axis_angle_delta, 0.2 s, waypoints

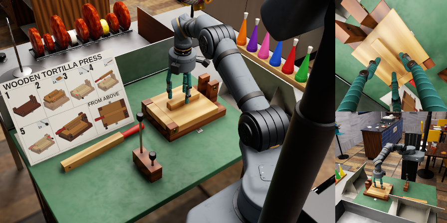R 668 -211 105, 0 -1 -100, -100 -1 0, 66. Base. Camera -216 499 993, 61 -45 -65, -58 -82 2

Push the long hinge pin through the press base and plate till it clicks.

position: -0.8 1.4 3.8; rotation: 0.21 0.66 -0.72 0.4; gripper: 5.0
base: 0.0 -0.1 0.0
